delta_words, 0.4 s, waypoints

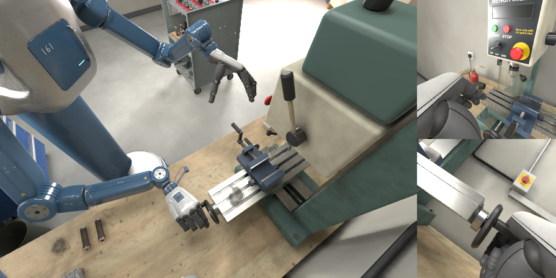R -43 851 155, 50 67 -55, 45 -74 -50, 0, tips 30 62 114, 24 73 173, 9 62 106, -14 57 94, -31 55 84. L 76 549 582, 3 81 -58, -100 7 6, 136, tips 21 16 175, 30 -149 177, 6 -149 178, -18 -150 173, -40 -147 146. Camera 921, -3 82 57, 100 3 0

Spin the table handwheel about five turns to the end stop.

R right 29 down 33 near 48 tipaway 0t500501500i496497498m500500500r500499501 L right 1 down 1 tipaway 0t500500500i500500500m500500500l500500500
